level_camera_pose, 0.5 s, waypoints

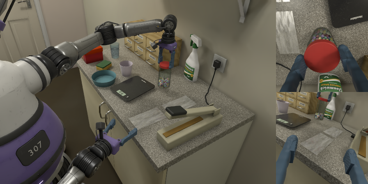R -57 605 595, 50 11 86, 87 0 -50, 88. L 148 530 993, -1 100 0, -69 -1 72, 60. Camera 712, 0 59 81, 100 0 0
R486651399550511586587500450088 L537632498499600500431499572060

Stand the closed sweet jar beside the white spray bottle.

L546634517500600500409500542051
